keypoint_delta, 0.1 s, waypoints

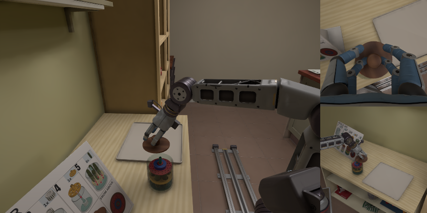R -39 425 627, -44 86 24, 46 -1 89, 42, tips 18 -29 146, 18 29 147, -18 21 150, -18 -20 150. Base. Camera 626, -1 42 91, 100 3 0

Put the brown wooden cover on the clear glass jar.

R510510466498500494502500502i500500500m500490498r500509497
